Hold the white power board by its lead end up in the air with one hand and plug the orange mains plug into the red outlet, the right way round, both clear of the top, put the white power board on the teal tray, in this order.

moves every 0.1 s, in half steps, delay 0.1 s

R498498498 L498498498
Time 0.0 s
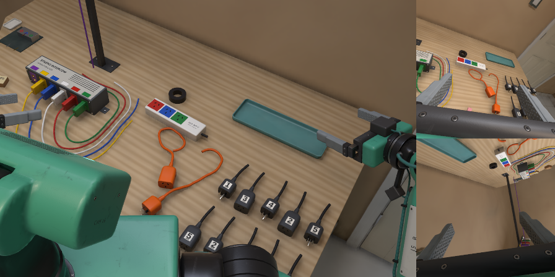C549 R574657404449537578416500445110e593705300 L411657412574536558567470432110e325708341

R494502502 L504504498498500502500
R487508507498498496497 L512512495496500506493
R471520518495498492500 L526526494493502515500
R456532532491496491495 L539540491488502521492
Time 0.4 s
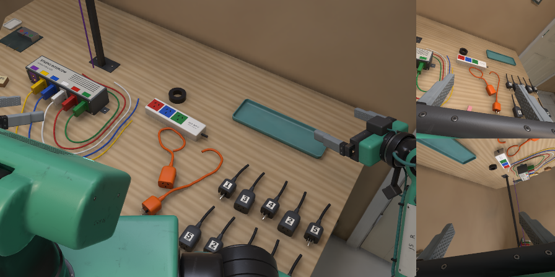C549 R572658406449539577417501444107e593705300 L413659412572539557568471433103e325707342

R443542545489494489500 L555554488482504530500
R434550551487492487497 L567566487479504536493
R428554556485492485500 L571570486477506538500
R426554556485492483496 L571570484477506540493
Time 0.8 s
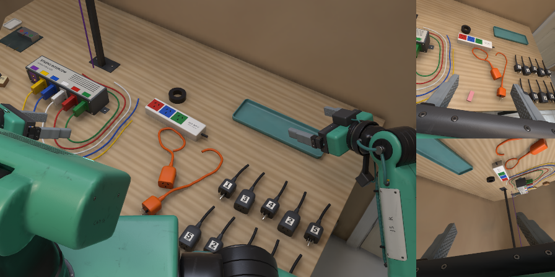C549 R559668416449550570420503440101e598699304 L425671410562562548572478434088e329703354

R426552554487492485500 L571566482477506540500e581486586
R428552554487492485497e526442570 L573564482475508538492e575470584
R430552554485492485500e511458587 L573564482475508538500e555438586
R430550554485492485497e488490601 L569562482475508538493e549418584
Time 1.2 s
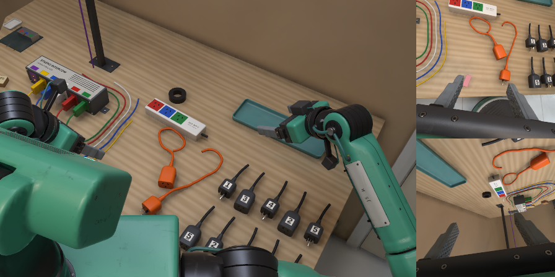C549 R544680428452563561424505435094e605686316 L441686407543585532574488434073e345698372

R428550554485490485500e464520607 L567562483475508536500e557416580
R426548556485490485497e447536611 L569564482473508536496e568418575
R426548556485490487500 L567566481473508534500e580418566
R426550554485490487500 L565568481473508534500e591436553
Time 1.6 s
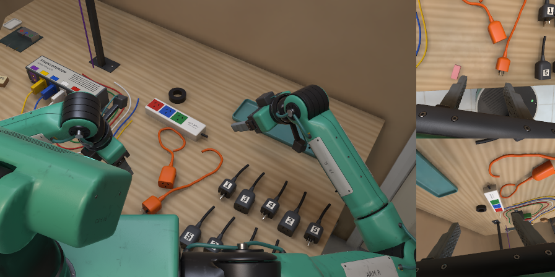C549 R529692440455575550429505429088e599688338 L457701404518598513572496431062e357681390

R426552554487490485500 L557564483476506530500e590446541
R424552554487490485496 L551556484480506524500e583458529
R426554554485490487500 L535540489485504517500
R426556554485490489500 L523526492491502511500
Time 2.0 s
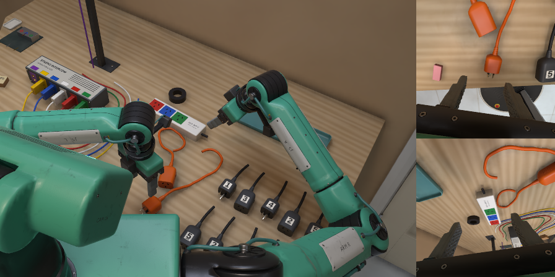C549 R514704452460584537436503424084e585694358 L468715401496600496569500428062e376669399

R432554550487492489500 L511514493494502504500
R441546543489492491500
R456534532493494493500
R470524521496496494500
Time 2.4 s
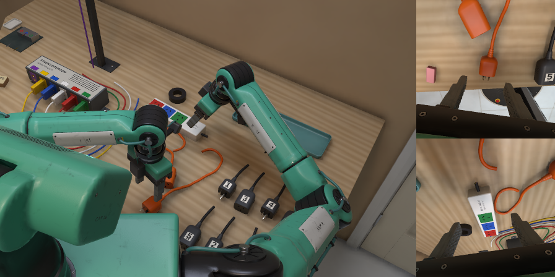C549 R500715463464590526441500419084e569695373 L471717400492599493568500427062e382669400

R485512509 L500498498
R494502502
hold
hold
hold
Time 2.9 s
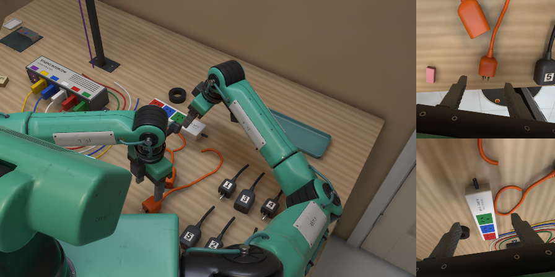C549 R498718465466591525442500419084e565695376 L471717400493599493568500427062e382669400

R498498498
hold
R498496496 L498498496
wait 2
R498498498 L498498498
hold
R496500498 L498500498
R496508500 L498508498
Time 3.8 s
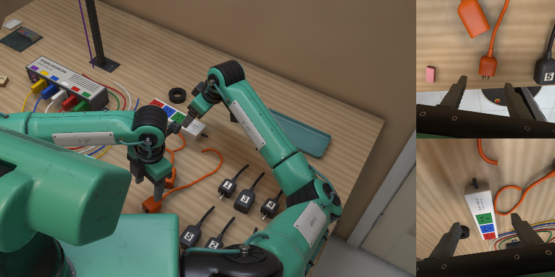C549 R498718465465591525442500419084e565695376 L471717400493599493568500427062e382669400

R494518504500500500494 L500522498500498500493
R493534509 L502540500
R489546513 L502554500500498500500
R487554515 L502562496500498500500
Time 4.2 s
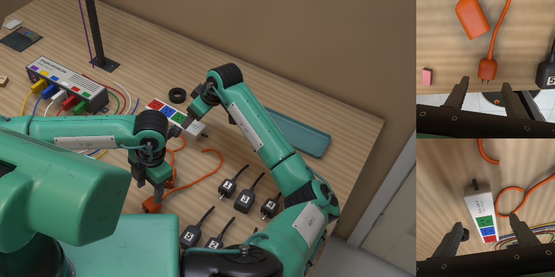C549 R497722466465591525442500419078e563696376 L471722400493599493569500428055e382672399

R485554513500498498500 L502562496502498500500
R485542511 L500550496
R489530507 L496534496500500500497
R490518503 L496522496500500500497
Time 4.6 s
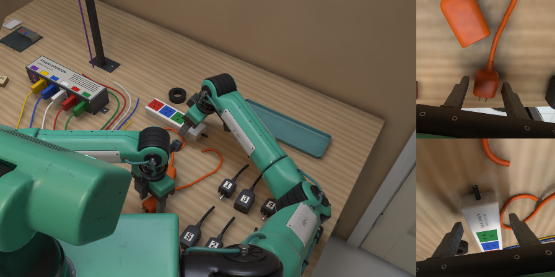C549 R494733469466591524443500418078e559699377 L472735400492599493570500429055e383678397

R494508500e486510501 L498512498
R498502500
hold
hold
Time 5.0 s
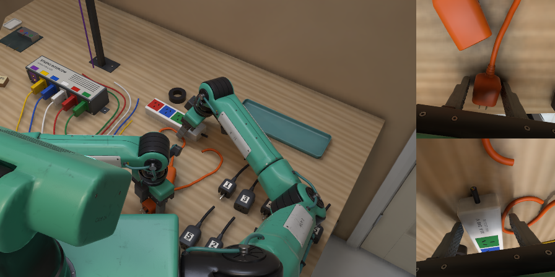C549 R493737470466591524443500418078e557701377 L471738400492599493570500429052e383679396

R498496498500500500460 L498498498500500500460
R498496498500500500460 L498498498500500500460
R498498498500500500460 L498500498500500500463
R498498498500500500460
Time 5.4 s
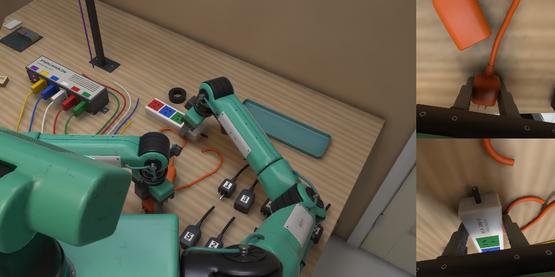C549 R493736470466591524443500418054e557701377 L471738400492599493570500429037e383679396

R498498498500500500490
R498498498500500500490
R498498498500500500490
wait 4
R500490498 L500490498
R500480498 L500478498
R500462496504496502500 L504456500502502498500
R500444494506490502500 L506436500504506494500
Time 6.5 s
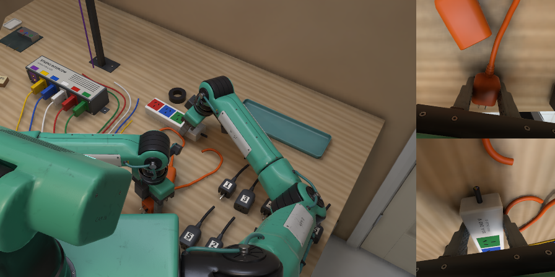C549 R493735470466591524443500418054e557700377 L471736400492599492570500429037e383678397

R501428488510482501500 L510416497503512490500
R501420482514472501500 L509406493503516488500
R502418474520460500500 L505410488501524486500
R501416468522454502500 L500424480501532486500
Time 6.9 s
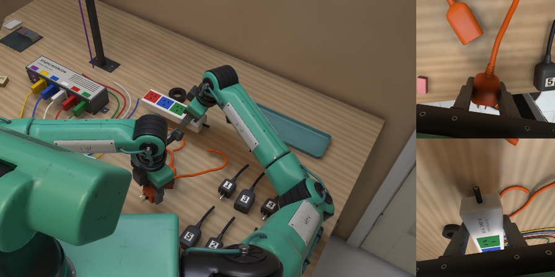C549 R493722468462589525454505411054e562696378 L473720399498600495564497423037e382671399

R503424458522452502500 L490446471499538488500
R504432450522450500500 L481468463495544490500
R505438439524450500500e534492477 L471486458491548493500
R507444431524450502500 L466498453492552495500
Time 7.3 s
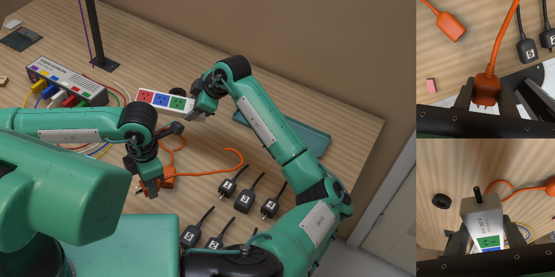C549 R494706460453585524488521403054e571691375 L472708394505600494540492409037e377666400

R508448427522450502500 L464502451492552497500
R510448425522450500500 L464502451492554497500
R510448425522450500500 L462502453492554497500
R510450423522450500500 L462502453492552497500
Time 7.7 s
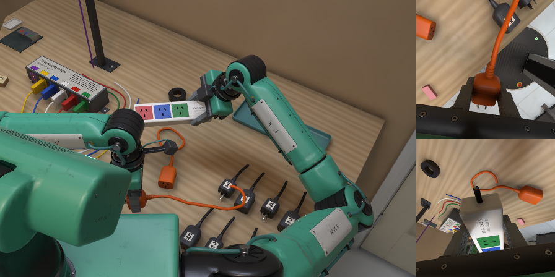C549 R496695445444581520523538410054e579689368 L465708384504599486502485401037e371667398

R510450423522450502500 L462502453492552497500
R510450423522450502500 L464502451492552495500
R510450425522450500500 L462502451492552495500
R510452427522450500500 L462502453492552497500
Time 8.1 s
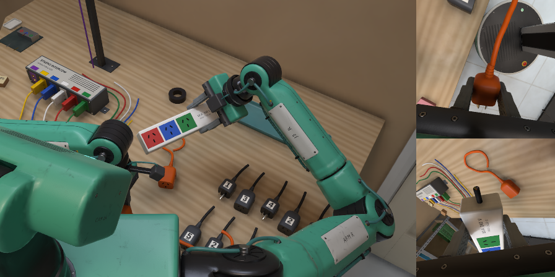C549 R499684429438578511552551432054e587686362 L457709374500598479463481409037e366669397

R509456433518454501500 L462500455492554497500
R509462441514462501500 L466498457492552497500
R507472457510474501500 L477490464493542493500
R504482474508484501500 L492478473493530489500
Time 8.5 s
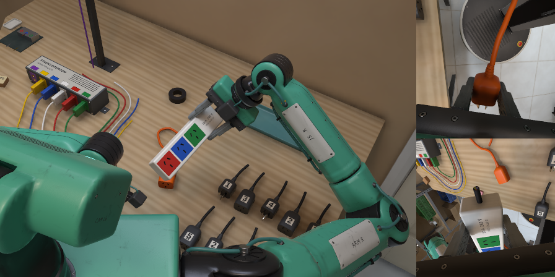C549 R501675415436577501571559461054e592682359 L449710365494597475431478431037e363670396

R499490486 L515460487493516485500
R498496494500498500500 L536444499492502481500
L551432508494490476500
L559426513494484472500
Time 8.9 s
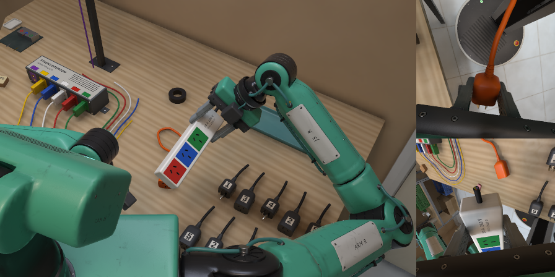C549 R502673412436577499573561468054e593682358 L452702362501596471420483443037e363669396

R498496498 L562422517494480472500
L564422519492480473500
L564422517492480473500
L564420519492480473500
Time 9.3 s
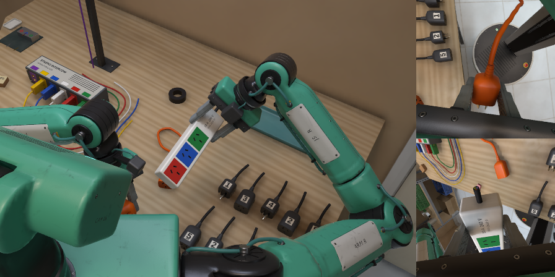C549 R502673412436577499573561468054e592682358 L465686365523592468426495433037e367666398

L562420517494482472500
L562420517494482470500
L562420519494480470500
L560422519494480472500
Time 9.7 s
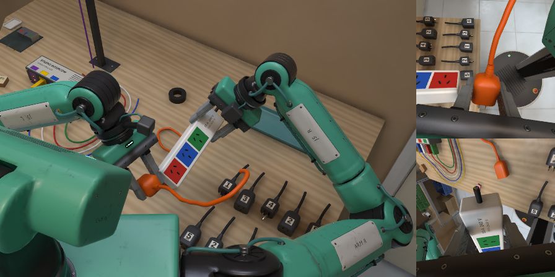C549 R502673412436577499573561468054e592682358 L479669370545583468436505424037e372664400

L556432518494482476500
L548446518494484478500
L530474518497488482500
L513502517497492488500
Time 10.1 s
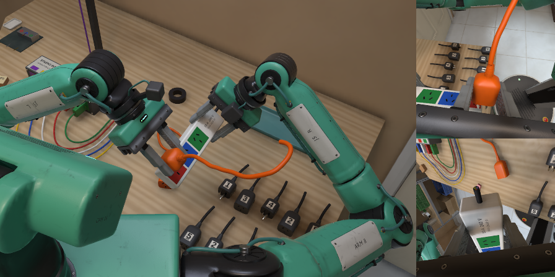C549 R502673412436577499573561468054e592682358 L492655374563573471448511415037e378662401

L499524516499496492500
L493534513
L491530507
L494520502
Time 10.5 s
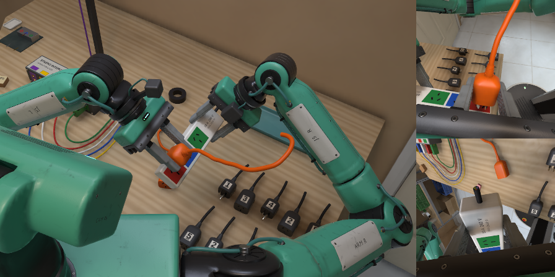C549 R502673412436577499573561468054e592682358 L493659378568568473452514413037e376668399

L496508500
hold
hold
L498498496
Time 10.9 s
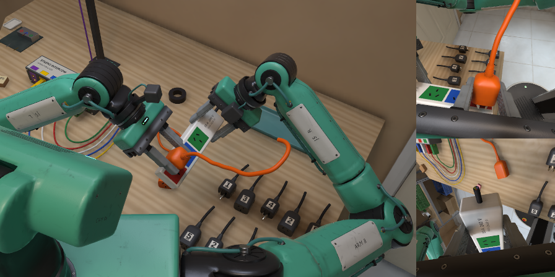C549 R502673412436577499573561468054e592682358 L492661379568568473452514414037e374669399

hold
hold
hold
L504506496
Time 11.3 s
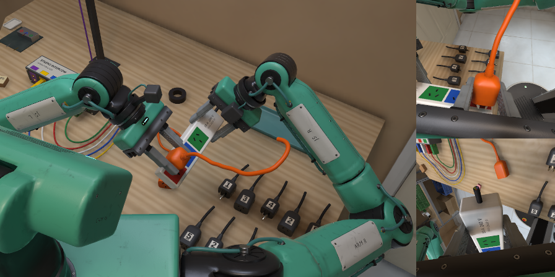C549 R502673412436577499573561468054e592682358 L492661379568568473452514414037e374669399

L509516493498502500500
L515524493498502502500
L517526493500502502500
L510518495
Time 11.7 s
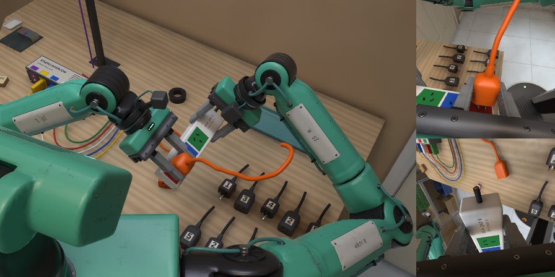C549 R502673412436577499573561468054e592682358 L495666378567569472451513414037e376671398

L502510498
L496504500
L494504500
L494504500
